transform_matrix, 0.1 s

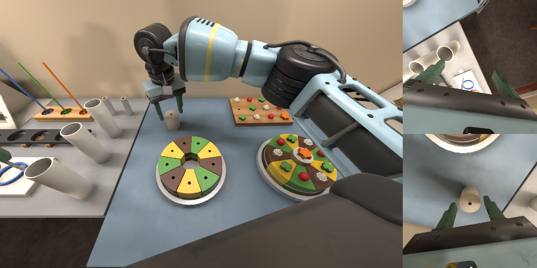R 591 -18 68, 0 0 -100, -28 96 0, 62. L 380 308 194, -1 0 -100, -58 81 0, 110. Base. Head -16 50. Camera 214 -21 380, 62 -18 -77, -28 -96 0
right matrix: -0.961 -0.278 0.003 0.591 -0.278 0.961 0.000 -0.018 -0.003 -0.001 -1.000 0.068; gripper: 0.062
left matrix: -0.813 -0.583 -0.007 0.380 -0.583 0.813 -0.004 0.308 0.008 0.001 -1.000 0.194; gripper: 0.110
base: 0.000 0.000 0.000
head: -0.281 0.871

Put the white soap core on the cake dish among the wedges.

right matrix: -0.961 -0.278 0.003 0.591 -0.278 0.961 0.001 -0.018 -0.004 0.000 -1.000 0.060; gripper: 0.042
left matrix: -0.813 -0.583 -0.007 0.380 -0.583 0.813 -0.004 0.309 0.008 0.001 -1.000 0.194
